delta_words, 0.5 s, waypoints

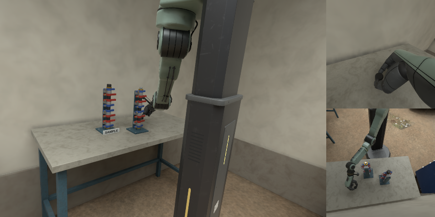R -140 416 1509, -50 87 4, 8 0 100, 13, tips 20 33 148, 21 78 150, 8 53 76, -13 51 68. Base. Camera 1205, 2 21 98, 100 -9 0

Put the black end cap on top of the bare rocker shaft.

R up 31 close 13t501506498i501494498m500500500r500500500 B500500500
